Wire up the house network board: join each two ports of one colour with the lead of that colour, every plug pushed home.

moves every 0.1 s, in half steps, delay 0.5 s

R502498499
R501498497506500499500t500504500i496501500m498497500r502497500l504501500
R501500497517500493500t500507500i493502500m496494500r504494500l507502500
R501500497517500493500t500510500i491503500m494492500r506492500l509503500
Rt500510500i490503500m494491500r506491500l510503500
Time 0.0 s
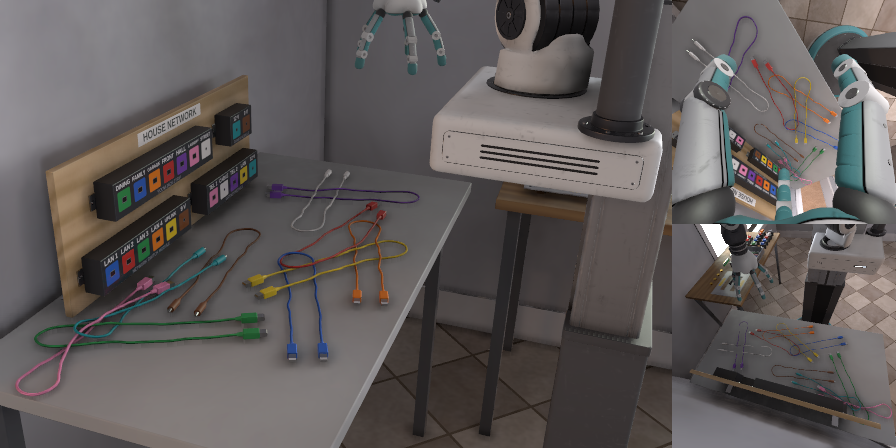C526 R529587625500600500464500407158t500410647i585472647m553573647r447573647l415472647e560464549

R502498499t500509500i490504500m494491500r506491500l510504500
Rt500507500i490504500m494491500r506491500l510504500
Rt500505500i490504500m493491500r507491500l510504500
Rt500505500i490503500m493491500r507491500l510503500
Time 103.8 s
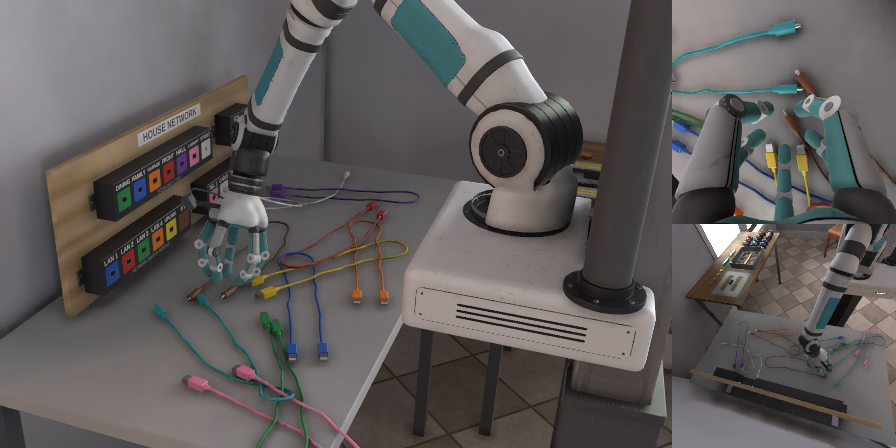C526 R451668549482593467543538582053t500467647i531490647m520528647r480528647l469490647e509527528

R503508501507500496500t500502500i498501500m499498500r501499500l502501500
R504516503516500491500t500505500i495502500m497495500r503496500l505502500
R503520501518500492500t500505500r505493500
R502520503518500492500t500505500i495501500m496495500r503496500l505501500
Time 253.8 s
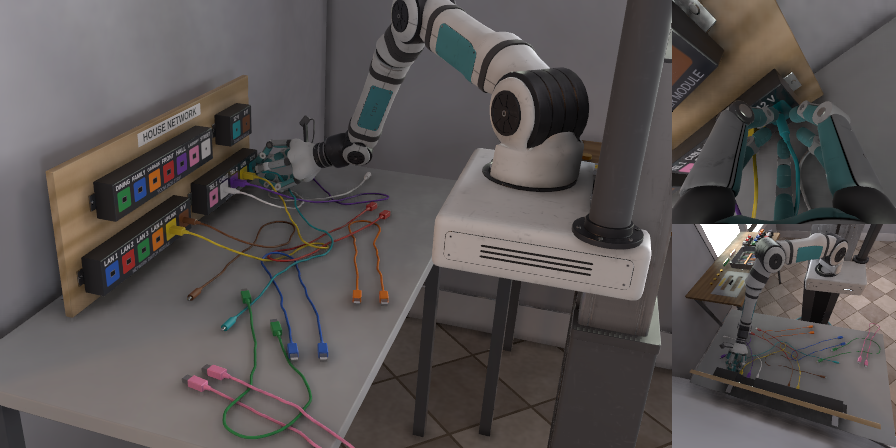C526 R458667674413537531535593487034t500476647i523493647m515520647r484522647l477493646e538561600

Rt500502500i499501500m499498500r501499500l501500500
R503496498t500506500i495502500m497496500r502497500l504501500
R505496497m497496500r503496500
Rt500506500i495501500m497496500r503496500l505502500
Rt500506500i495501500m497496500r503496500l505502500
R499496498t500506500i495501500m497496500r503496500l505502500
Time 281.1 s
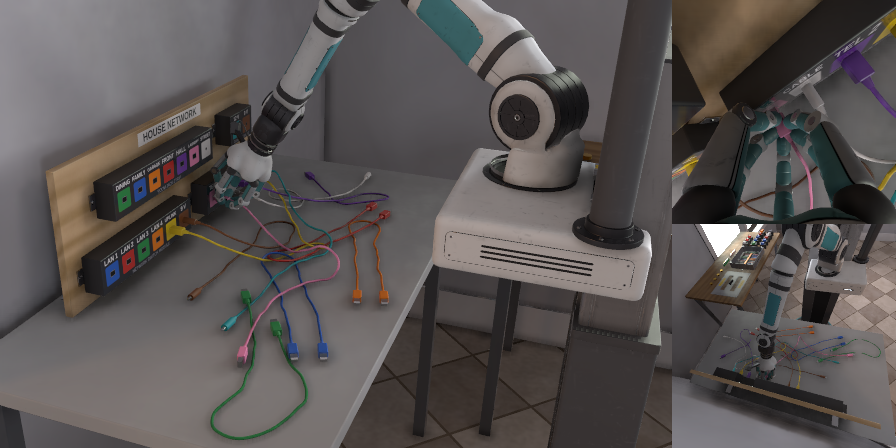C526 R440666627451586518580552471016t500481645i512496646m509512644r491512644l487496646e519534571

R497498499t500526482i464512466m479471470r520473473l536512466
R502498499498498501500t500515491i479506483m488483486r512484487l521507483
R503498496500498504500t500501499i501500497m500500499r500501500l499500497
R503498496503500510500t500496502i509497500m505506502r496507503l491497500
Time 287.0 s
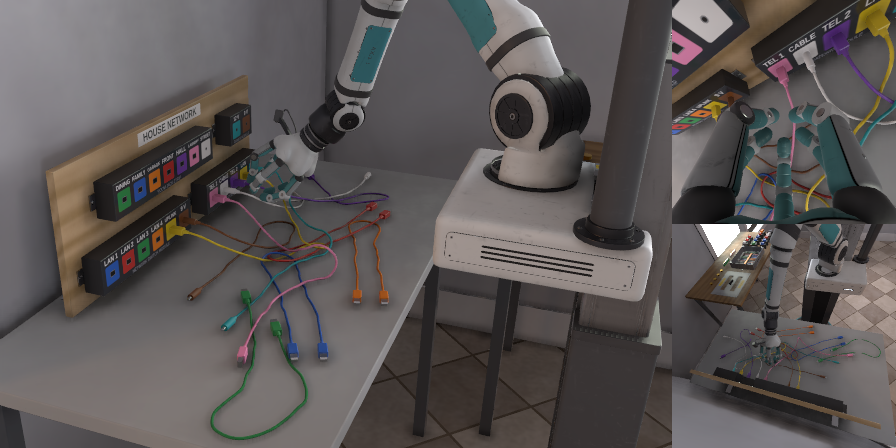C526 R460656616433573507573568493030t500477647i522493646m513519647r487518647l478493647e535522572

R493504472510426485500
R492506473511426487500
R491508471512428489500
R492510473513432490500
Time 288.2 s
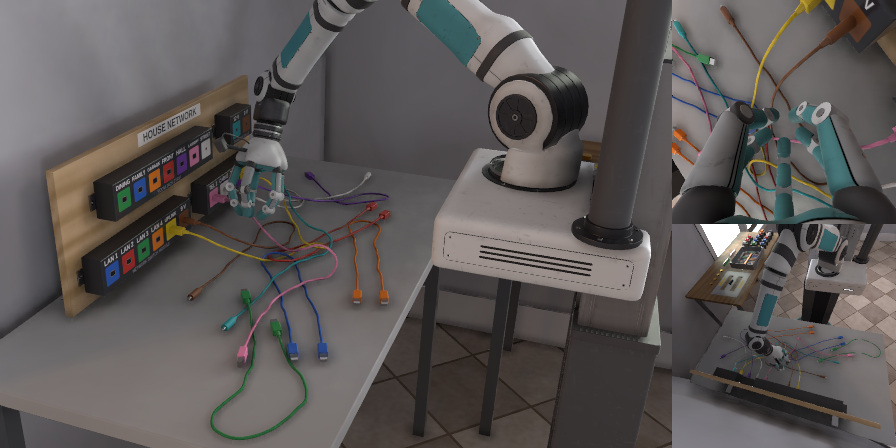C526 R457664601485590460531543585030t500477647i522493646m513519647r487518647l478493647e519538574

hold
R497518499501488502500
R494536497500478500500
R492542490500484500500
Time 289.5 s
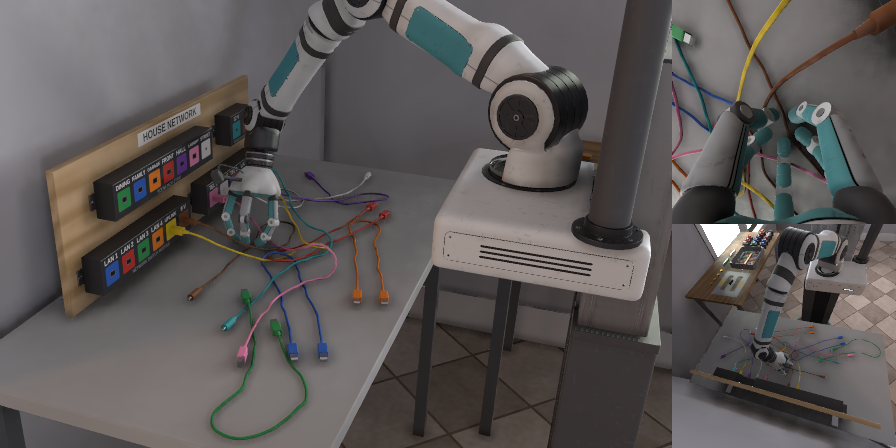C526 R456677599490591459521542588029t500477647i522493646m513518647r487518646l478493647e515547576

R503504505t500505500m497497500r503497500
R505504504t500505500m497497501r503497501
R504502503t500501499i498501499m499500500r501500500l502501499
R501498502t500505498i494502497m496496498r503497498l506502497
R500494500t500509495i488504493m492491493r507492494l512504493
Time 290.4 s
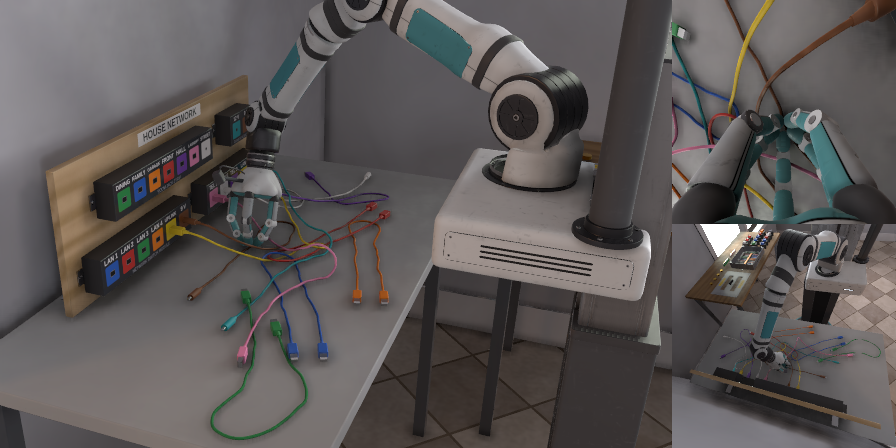C526 R456678601490591459522542588008t500487646i513495646m507509646r493510646l488496646e515548577

R511422496503500498500t500507496i489504493m493491493r507492494l511504493
R512412493505500497500t500500501i499500500m500500501r501499501l501500500
R510406492506500499500t500499501i500500501
R511406491506500499500
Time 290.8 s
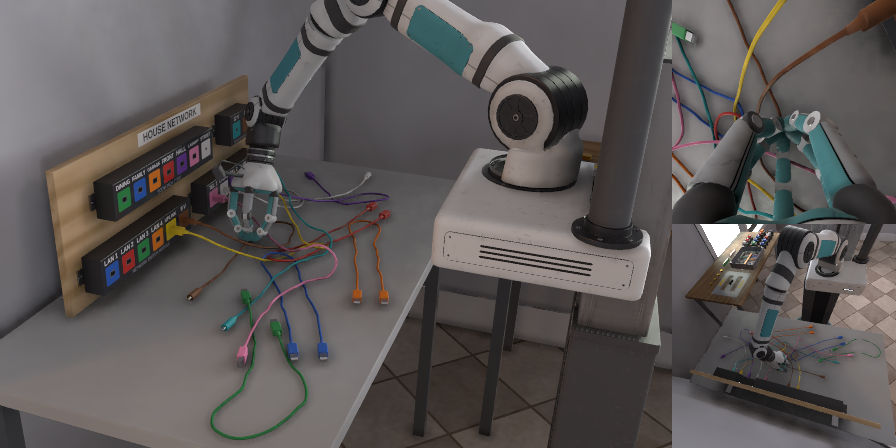C526 R456673601490591459521542588004t500490645i510496645m506507645r493508645l490497645e516544576

R511406491506500499500l501500500
R509406491505500497500
R509406491505500497500
R509406491508500498500
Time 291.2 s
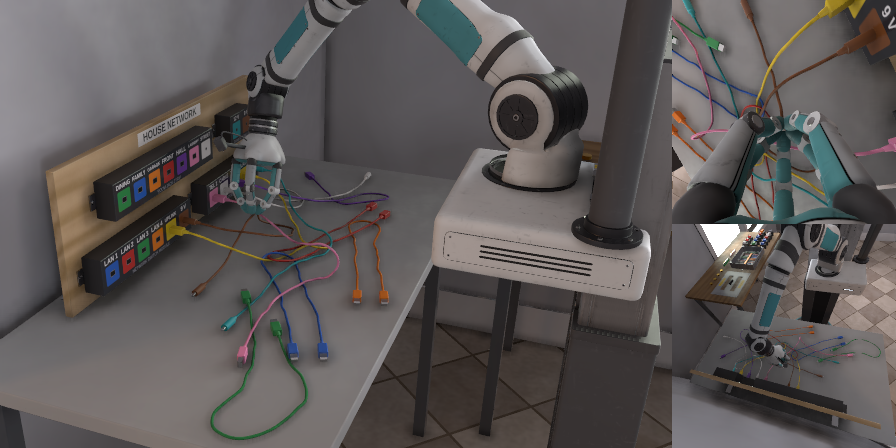C526 R458655600491592463522538590007t500489647i512496647m506509647r493510647l489496647e522531570

R507406487508500498500
R503408485505502497500
R500408479505506497500
R497412479506506499500
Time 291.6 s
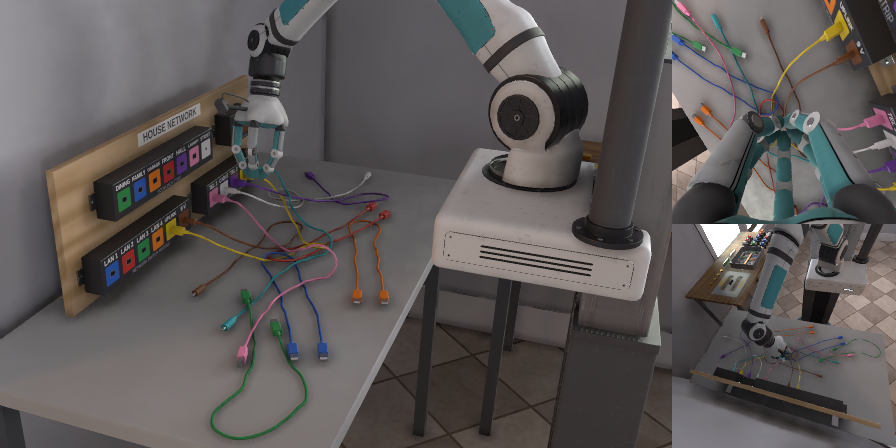C526 R460634598492594468523533591008t500488647i512496647m507510648r493510647l488496647e529518562

R497426479506506499500
R496446481503506498500
R496464489
R497476495502502499500
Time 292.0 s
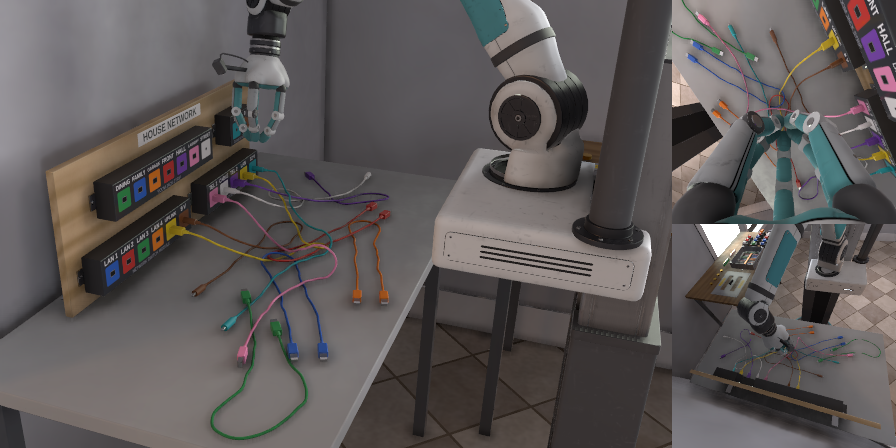C526 R461614595492596473525528593008t500488647i512496647m507510648r493510647l488496647e536509553

R501488497
hold
hold
hold
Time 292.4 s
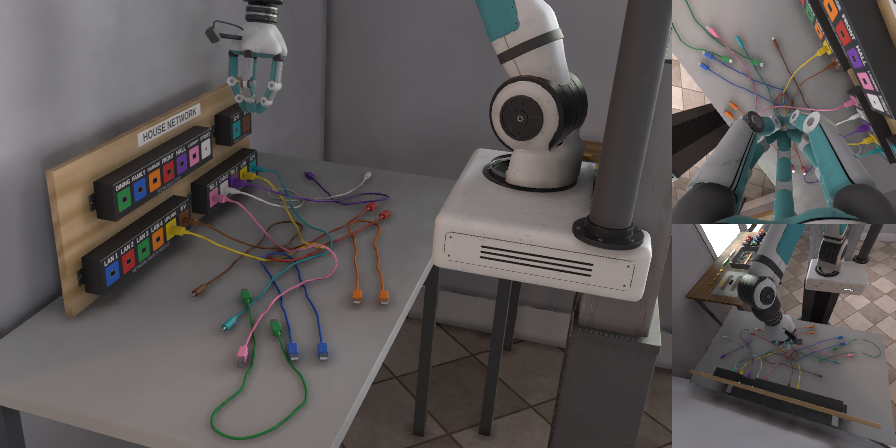C526 R460602591492597477529525592008t500488647i512496647m507510648r493510647l488496647e540505548

hold
R500522475t500497499i502500499m502502499r499502499l498499499
R499546448500502500500t500494499i505498499m504505499r497505499l495498499
R498564426500504500500t500491500i508497500m506508500r495507500l491497500
R497572417500504500500t500491500i509497500m505508500r494507500l491497500
R496578415502504499500
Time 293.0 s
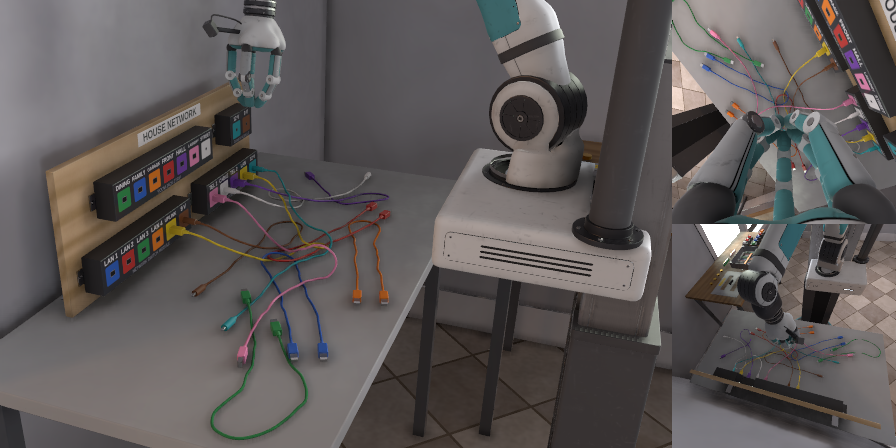C526 R459601591493597477530524592008t500488647i512496647m507510648r493510647l488496647e541505547

R496578415t500497500m502503500
R497578412501504502500
R498578414501504502500r500501500
R496578415500504500500
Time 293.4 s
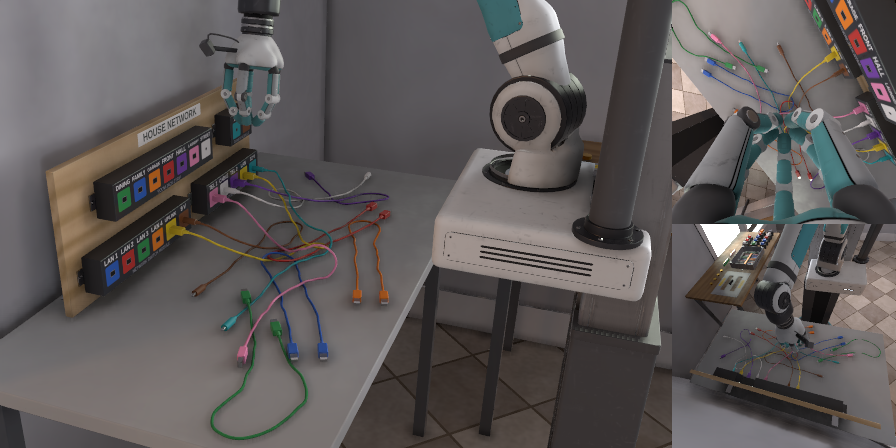C526 R459612579492597477531524592020t500481646i517494646m511514647r490515647l483494647e539504543

R496578415500504500500
R496576415501504502500
R496576415501504502500
R497578417500504500500
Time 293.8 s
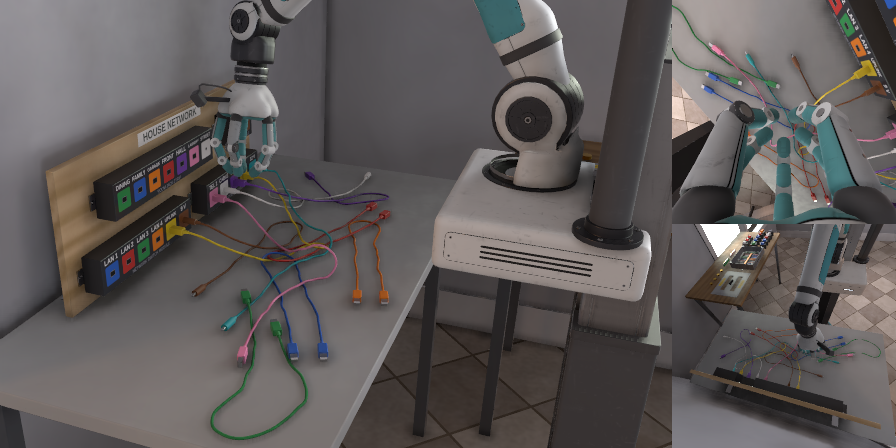C526 R457629560492597479534523591030t500477646i522493646m513519647r486518646l478493647e534506539

R497578421
R499568441500502500500
R500556463
R502538483
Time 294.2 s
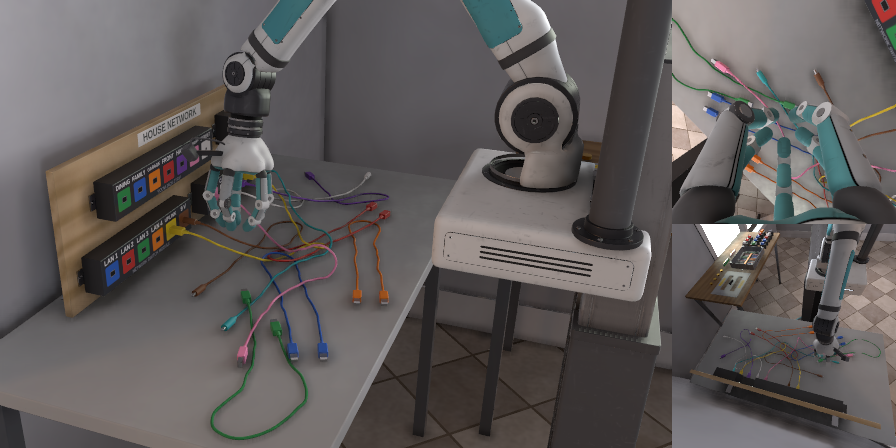C526 R456647541492598480537522590030t500477646i522493646m513519647r487518646l478493647e525510534

R503524496
R502512503
hold
hold
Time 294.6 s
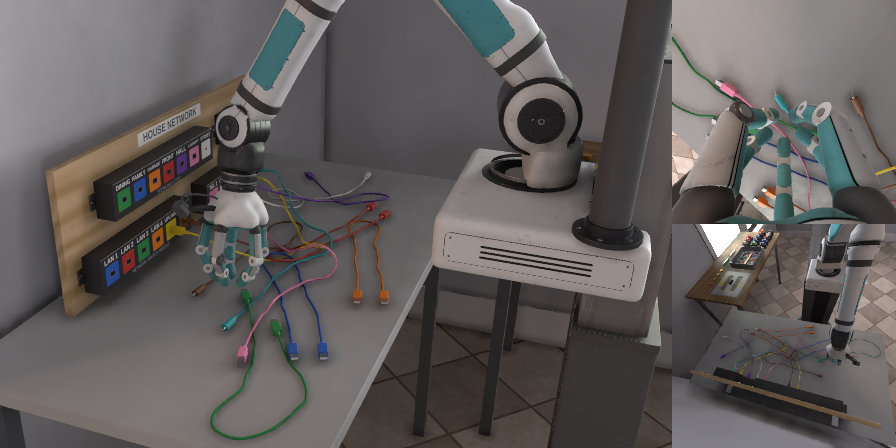C526 R455663526492598481539521590030t500477646i522493646m513519647r487519646l478493647e515517530

hold
hold
hold
hold
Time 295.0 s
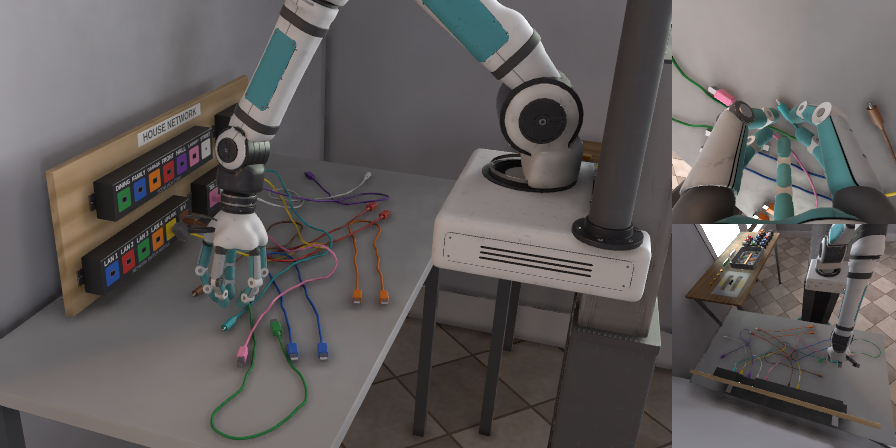C526 R455668525492598480539521590030t500477646i522493646m513519647r487519646l478493647e513520530

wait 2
R501514502504502500500
R500530500510502497500
R499536494515502494500
R496532489518500492500
R497526490515500494500
R500520496508500498500
R502510499
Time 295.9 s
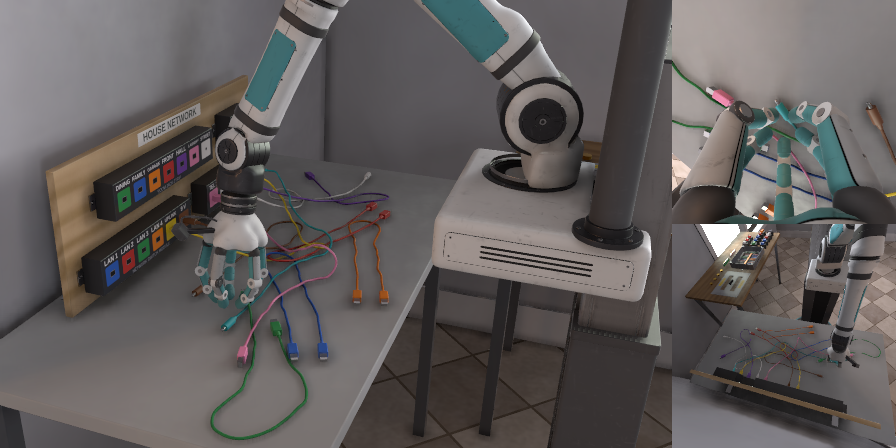C526 R455671525492598483540519590030t500477646i522493646m513519647r487519646l478493647e510522529

R504506503502500499500
hold
R505504502
R505504502
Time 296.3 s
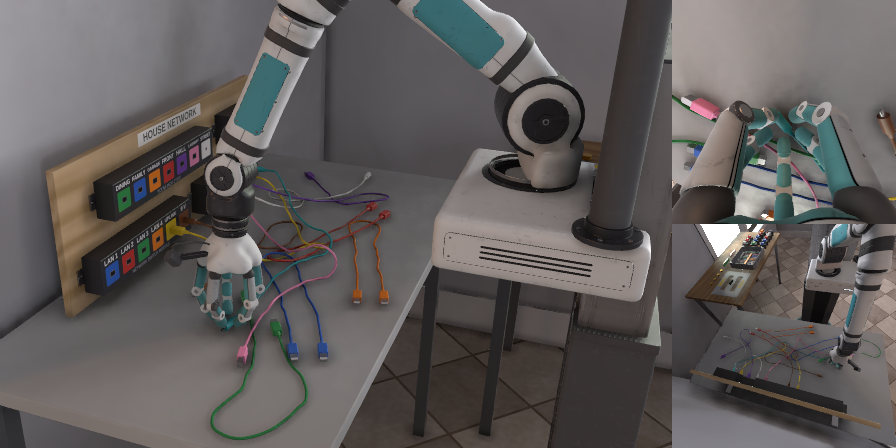C526 R454677523497600494540507591030t500477646i522493646m513519647r487519646l478493647e506526525

Rt500501501
hold
Rt500499501i499501500m499498500r501499500l502501500
R506502503t500499500i496502500m497496500r503496500l505502500
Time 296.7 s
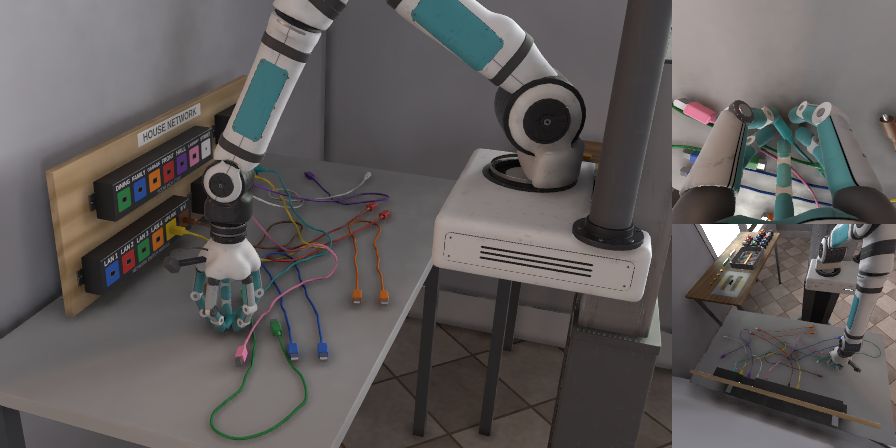C526 R454678523497600495540506591030t500476646i522493646m513519647r487519646l478493647e506527525

R506500506m497496500
R505500504i496501500m497495500r503496500l505502500
Ri495501500m497495500r503496500l505502500
Rm497495500r500500499l505502500
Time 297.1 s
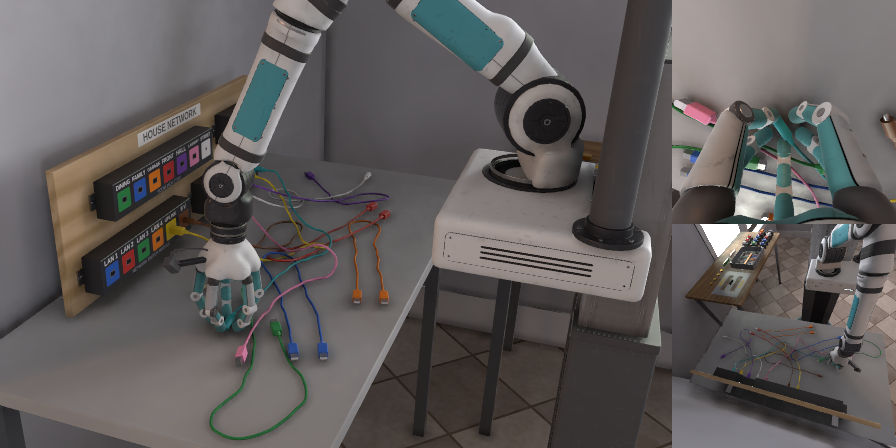C526 R454678523497600494540506591030t500477647i522493646m513519647r487519646l478493647e506527525

Ri495501500m499500499r500500499l505502500
Ri495502500l506502500
Ri495502500l501500500
Ri495502500l500500499
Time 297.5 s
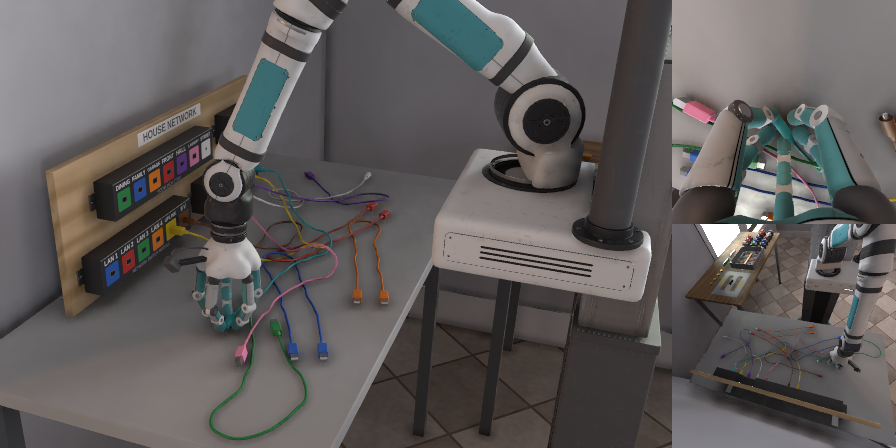C526 R454678523497600495540506591026t500475647i518494646m511515647r489516647l483495647e506526525

Ri499500499m498498499l504501498
R505502502497500502500t500502500i498500499m498497499r501498499l505501498
R506500503487500505500t500501500i500500499m500499500r501499500l502500500
R507498508475500509500t500499500i501500500m501500500r500501500l500500501
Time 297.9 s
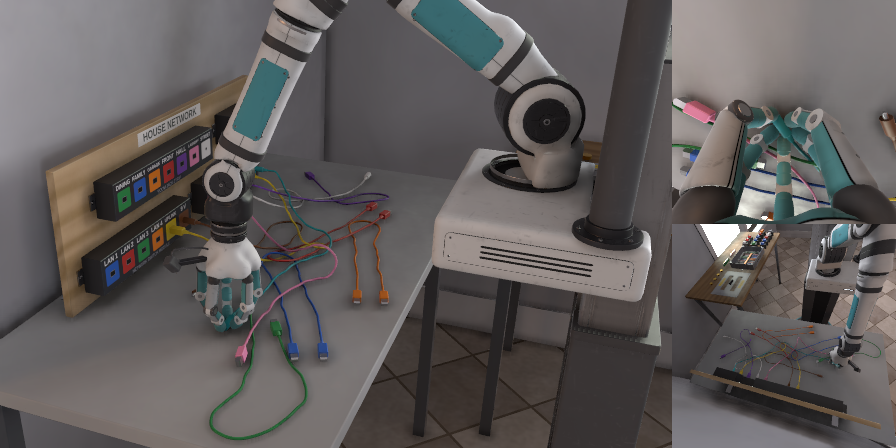C526 R454678523497600495540506591026t500475647i513496647m511515647r488516647l487496648e506526525

R507498508470500512500
R507496508469500515500m500501500
R507496508469500515500l500500499
R505496509466500517500
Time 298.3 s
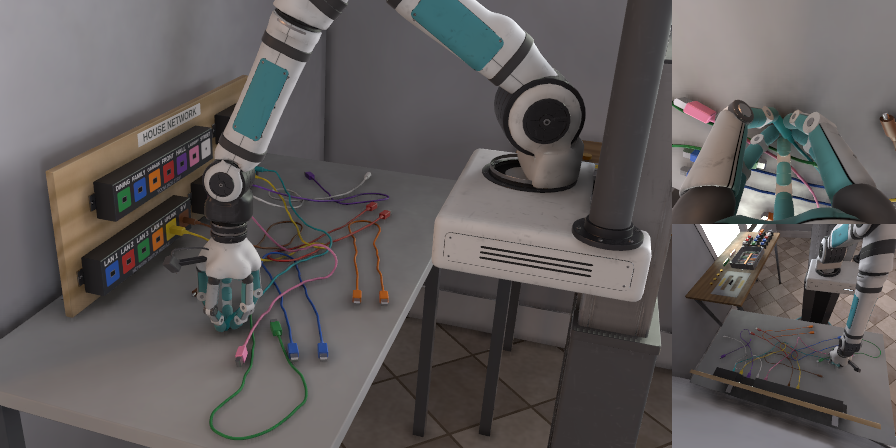C526 R454678523496600492540509591026t500476647i512496647m511515647r488516647l487497648e506526526

R505496509461500517500r500499500
R502496508469500515500
Rt500501500
R503496501497500502500t500502500i501499500m501501500r500501500
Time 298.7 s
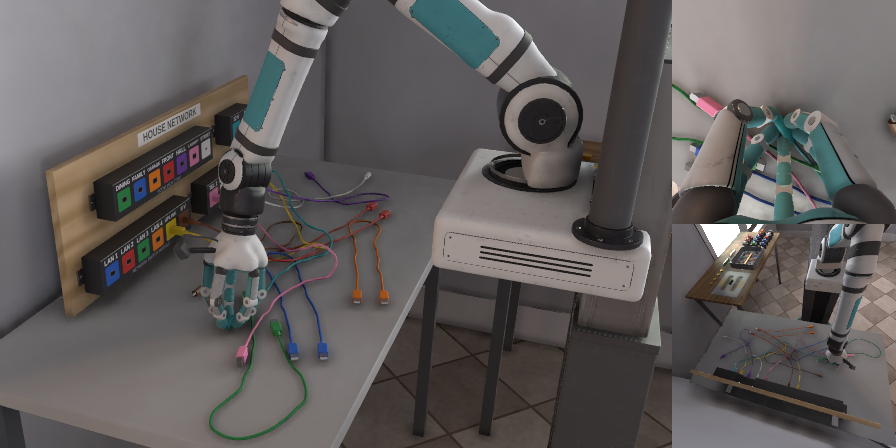C526 R455677524488595471539531587027t500474647i513496647m511515647r488516647l486496649e507527535

Rt500503500i503499500r500501500l498499500
Rt500503500i506498500l495498499
R502500503497500502500t500503500i496501500m497496500r502497500l506501499
R503500505493500504500t500505500m496495500r503496500
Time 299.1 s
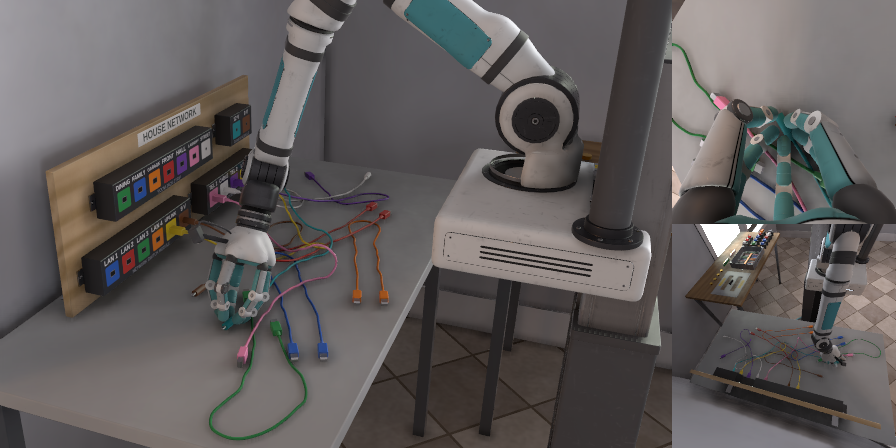C526 R455677525478584451534554577027t500475647i513496647m511515647r488516647l486496648e507530544

R505500504491500505500t500505500i494502499r503496500l506501499
R505502504t500505500i494502499m496494499r504496500l506502499
R505502504t500505500i494502500m499499499r501500500l507502502
Rt500505500l505502502
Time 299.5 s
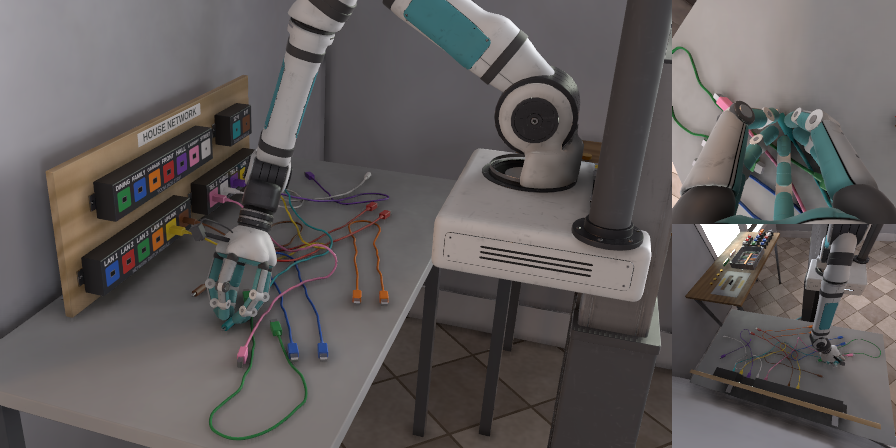C526 R455677525478584450534555576026t500478647i516495647m512516647r488516647l484495647e507530544

Rt500505500i493503501r500502499l506502501
Rt500506500i492503500l501501497
R500498500t500507499i494502499
R500490500503500498500t500508498i498501498
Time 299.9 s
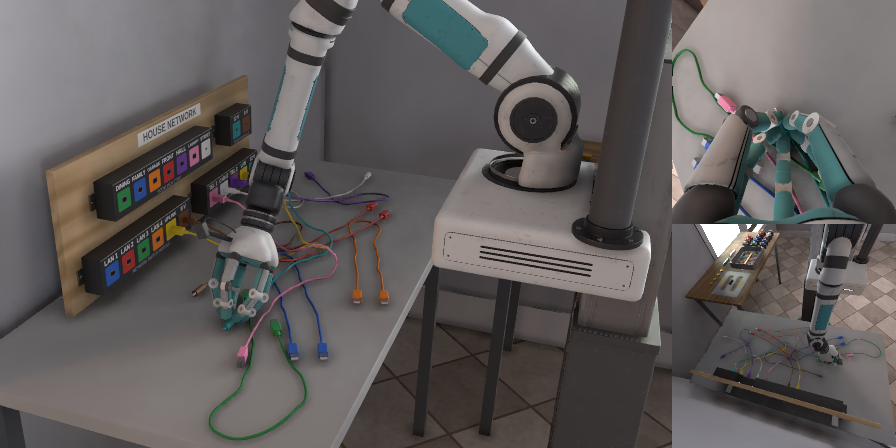C526 R455677526476581446533559574015t500483647i510497647m509511648r490512647l491497647e506532547

R502482499505500497500t500508498i499500498
R503472498507500496500t500508498
R502470499508500498500t500508498
R500474500506500499500t500509499
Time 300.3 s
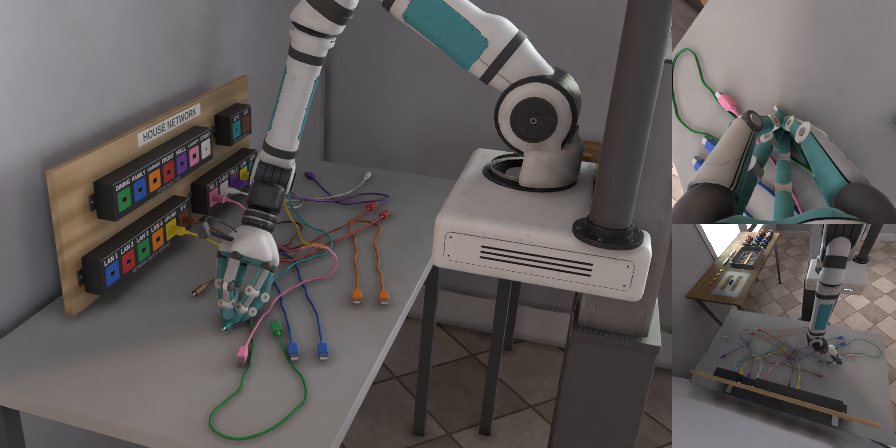C526 R455677526476581446533559574014t500487648i506498650m510512647r490513646l493498650e506531547

R502482499t500508497i494499498m497496497r502497498l506499498
R503490501t500509495i490500497m495493496r504495497l510500498
Rt500508494r504494497l511500498
Ri491500497m496493497l510500498
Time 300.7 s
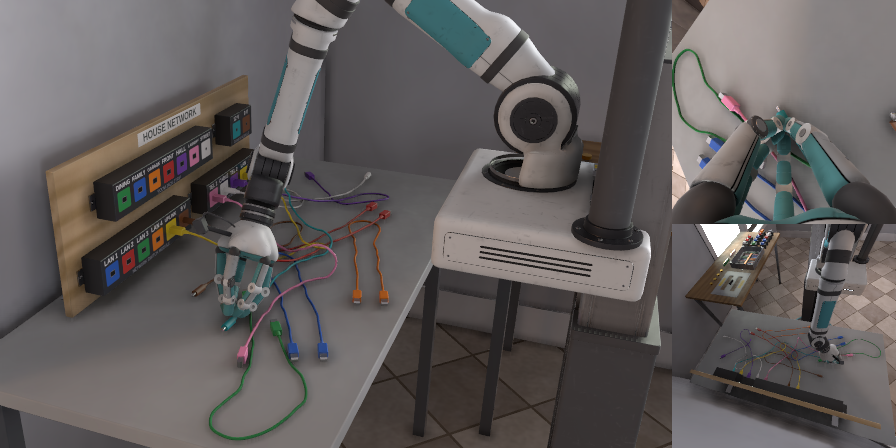C526 R455673526478584450534555576013t500490649i507500649m509513647r489514647l492500648e509526543

Rt500508495l509500497
R503496501507500496500t500506496i493501497m498494498r501496499l507500497
R502492499524500489500t500499497i501498499m502499499r499500500l499498499
R501488497534500483500t500489498i512495498m506504499r496504500l488494498
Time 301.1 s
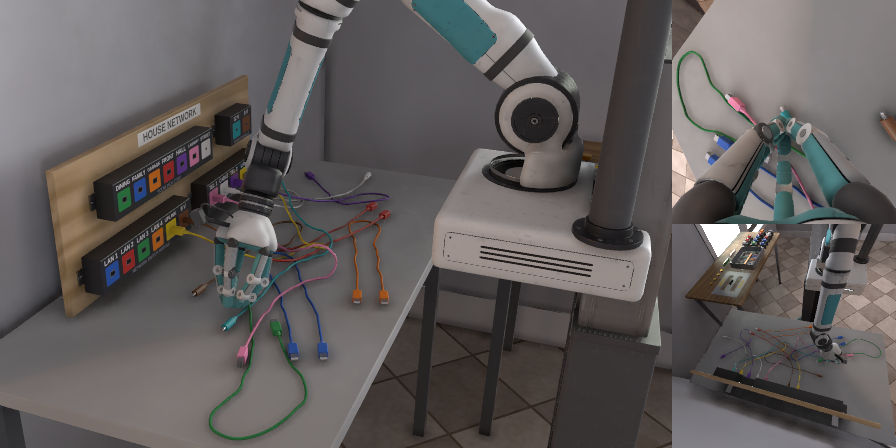C526 R455670526478585451534553577011t500491650i507501649m508513647r491514646l493501649e511524543

R500486496535500485500t500485499i519493499m507506500r494505501l483493498
R499488498530500488500t500489498i515495497l485494497
R500494500518500492500r497503501l490496499
Rt500499499m501502500
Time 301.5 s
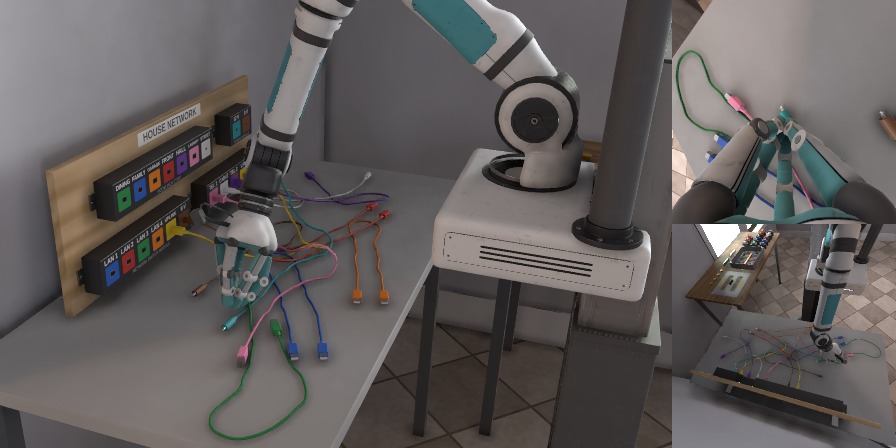C526 R456670526480587455536549579010t500490649i507501650m507512647r492513646l494501650e512522539

Ri501499500
Rt500501501i500499500
R502502499502500499500
R500518496508500498500t500501500i500499500
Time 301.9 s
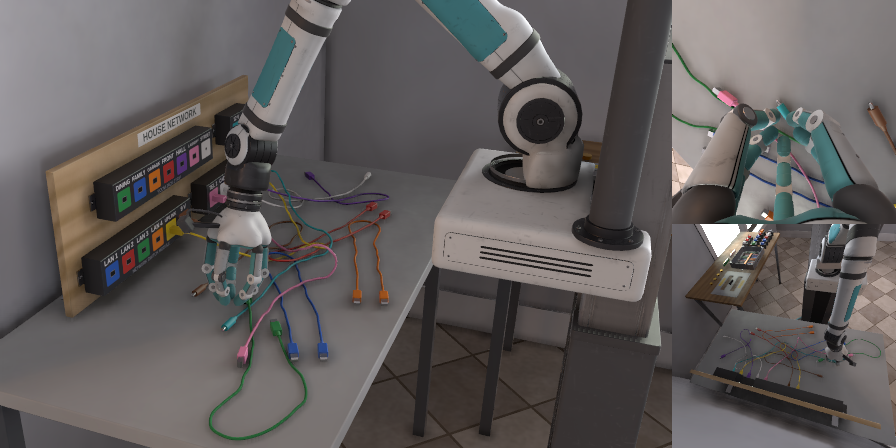C526 R455668526490597477539525588029t500476647i520495647m513518647r487517647l480495647e513519531

R498534492515502494500
R496538489520502491500
R495532487518500492500
R498524492513500495500
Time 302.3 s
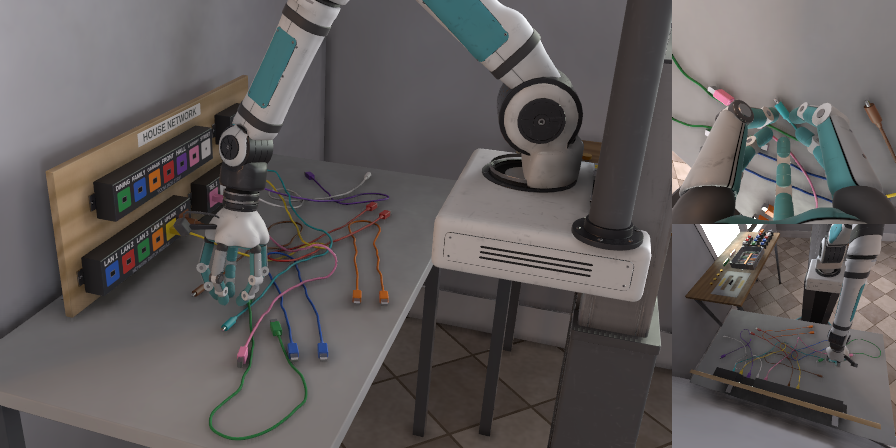C526 R455668526490597478540524589030t500476647i522494647m514519647r486518647l478493647e513519531

R503518496
R502510499502500499500
R504506503
hold
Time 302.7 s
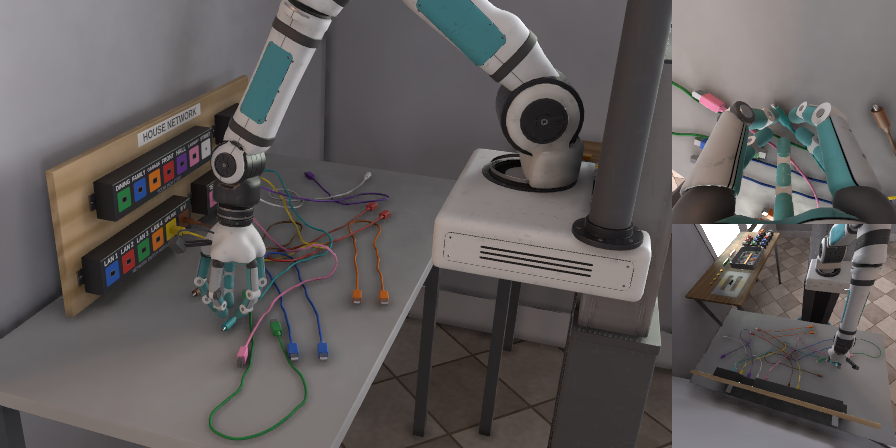C526 R454675524495599490541511591030t500477646i522493647m514519647r486518647l478493647e507525526

hold
hold
Rt500499501i496501500m498497500r503497500l504501500
R505500504i495502500m497496500r504496500l505501500
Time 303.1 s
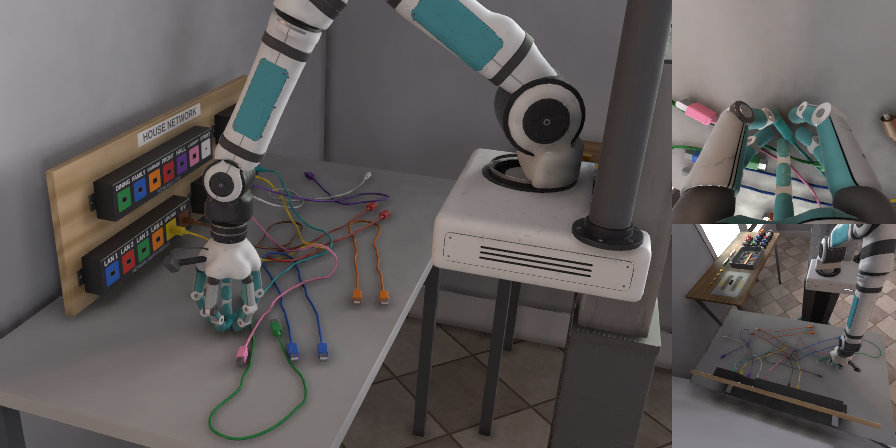C526 R454678523497600494541506591030t500477646i522493647m514519647r486518647l478493647e506527525

Rm497496500r504496500l505501500
R505500502i495502500m497496500r501499499l506501500
R504500500i495502500m497496500l505502500
Ri495501500m498497500l505502500
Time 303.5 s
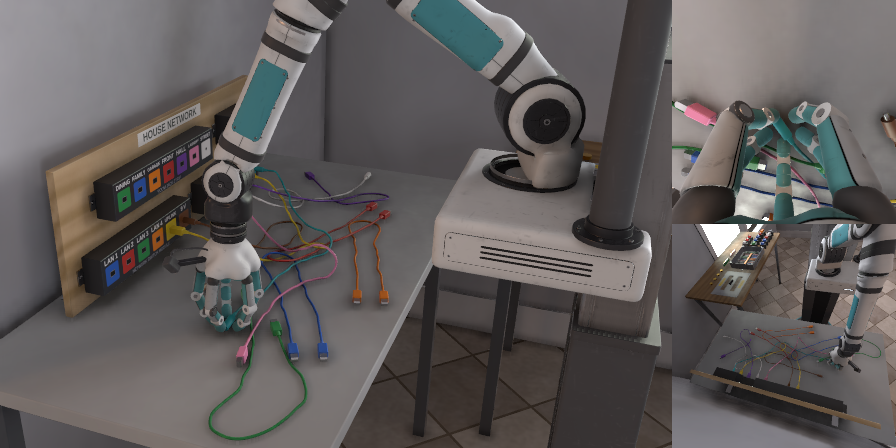C526 R454678523497600494541507591030t500477646i522493647m514519647r486518647l478493647e506527525

Ri494502499m500500499l506502499
Ri494502500l501500500
Ri494502500l501500499
Rt500502499i498500499m497497499r501498499l504501498
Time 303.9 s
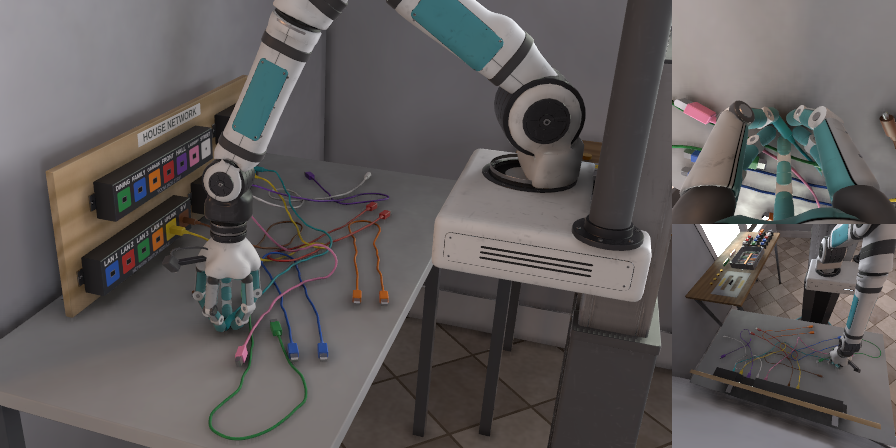C526 R454678523497600494541506591026t500476647i517495647m511515647r488516647l484495647e506526525

Rt500506497i494502495m494493496r504494496l510503495
Rt500507497i493502494m494492496r506493496l511503495
R505500502497500502500r505493496l510503495
R506500503485500506500t500505499i498500498m497496498r503495498l505501497
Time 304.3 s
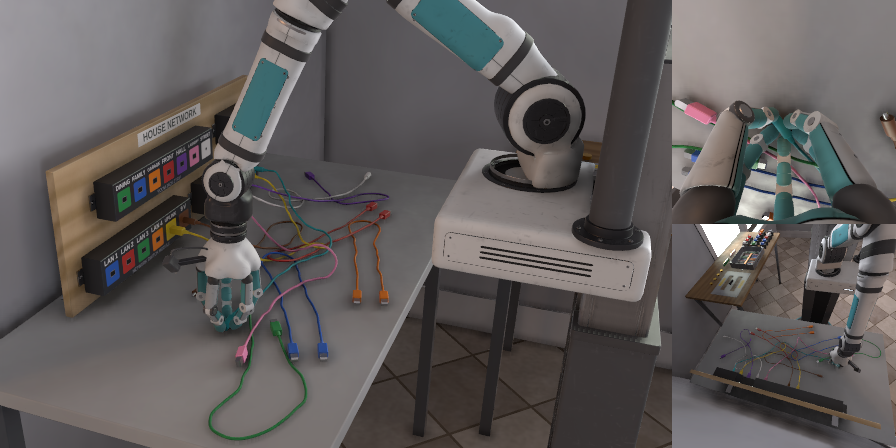C526 R454678523497600494541506591026t500476647i512497647m511515647r488517647l486496648e506526525

R507498508476500511500t500504499i504498499m499501499r501498499l498499498
R506498510473500513500t500503500i508497500m501503500r500500501l495498499
R505496509469500515500i509496501m501504500l494498500
R506496506468500516500t500504499i506498501
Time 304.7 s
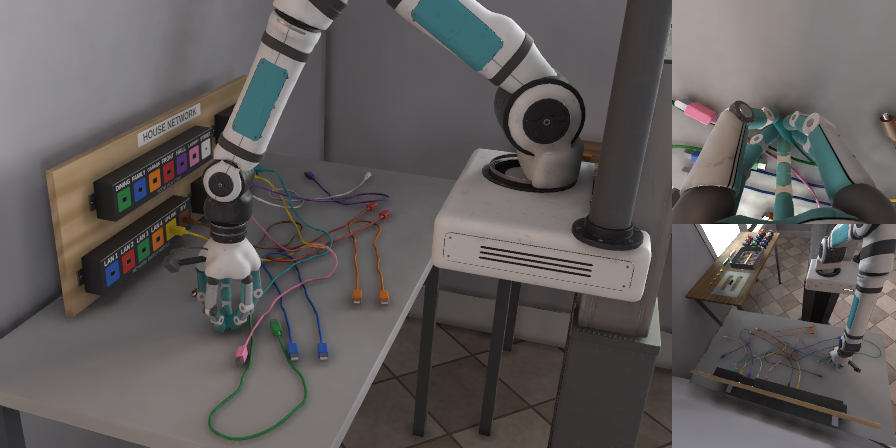C526 R454678523497600494541507591024t500477646i511497646m511513647r488516646l487496647e506526525

R507496508465500515500i503499501l498499501
R505498509461500517500t500505499
R502498508471500514500m499500500r500499500
R502498503486500508500r500499499
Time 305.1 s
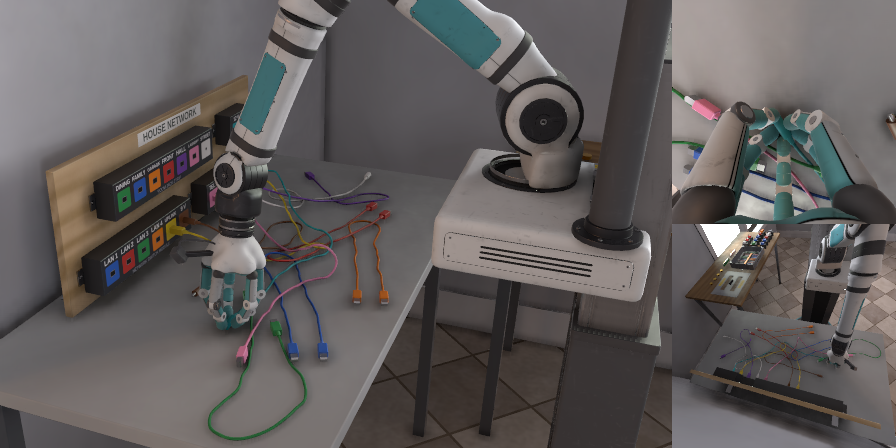C526 R455678524490597477540525588025t500477647i515496645m512515646r488516646l484495646e507526533

Rt500499500
Rm500499500
Rr500501500
hold
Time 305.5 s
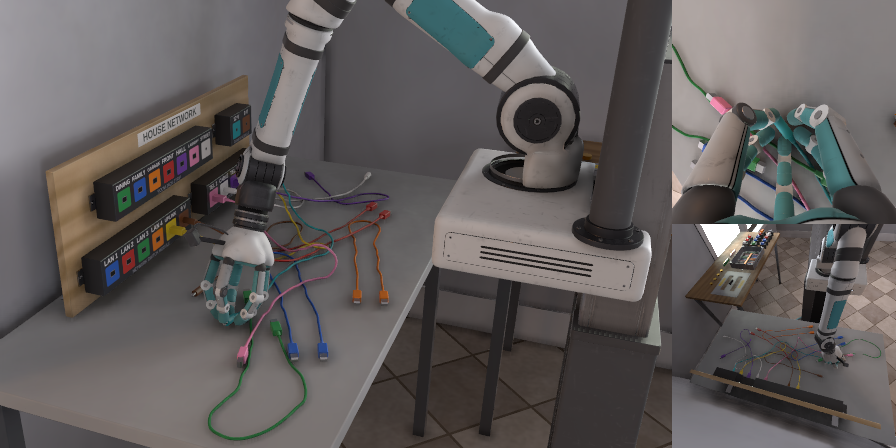C526 R455677525479586453536551578024t500480647i519494646m512517647r488516647l481494647e507530543

hold
hold
R500496500503500498500t500499500i501500500m500501500l499499500
R501496497510500497500t500497500i503499500m502502500r498503500l497499500
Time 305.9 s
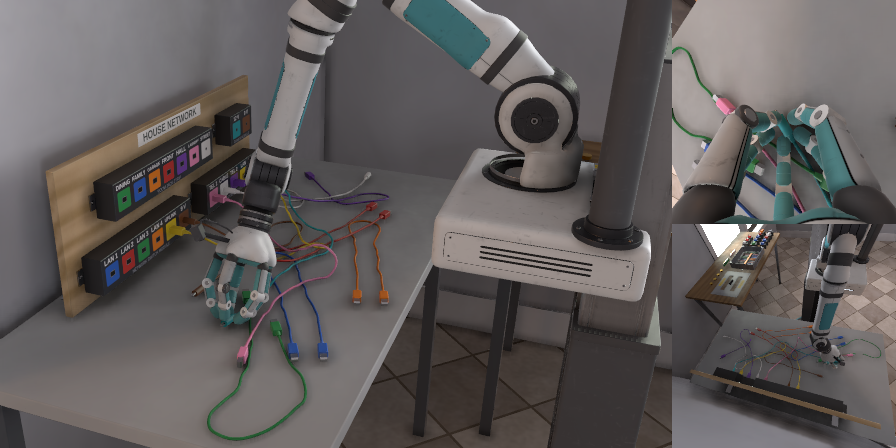C526 R455677525477584450535555576024t500481647i519494647m512517647r488516646l481494647e507530544

R501496493522498490500
R500500491534498483500i502499500
R498502492537500484500t500499500
R497502495533500486500m500501500
